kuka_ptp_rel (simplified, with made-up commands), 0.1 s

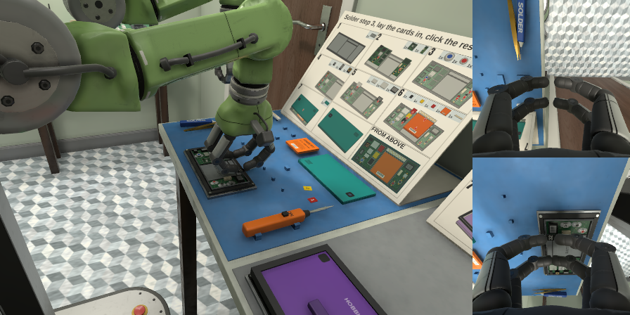R joints -24 -30 45 80 153 111 -12, 357 -34 25, 0 17 -99, -100 -1 0, 9, tips 19 -13 130, 18 12 130, -18 7 130, -18 -6 130. L joints 9 -9 32 85 128 138 28, 455 256 85, 1 0 -100, 0 100 0, 6, tips 19 11 130, 18 -11 130, -18 -11 131, -18 11 130. Torso joints 817. Base. Camera 147 -485 350, 36 77 -53, 92 -39 6

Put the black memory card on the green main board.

R: PTP_REL {A1 -3.97, A2 0.10, A3 -0.64, A4 0.69, A5 -0.05, A6 -1.01, A7 4.90}
R: GRIP(0.0)
R: SET_index({index_x 0.0, index_y -1.0, index_z 0.0})
R: SET_ring({ring_x 0.0, ring_y 1.0, ring_z 0.1})
L: GRIP(6.0)
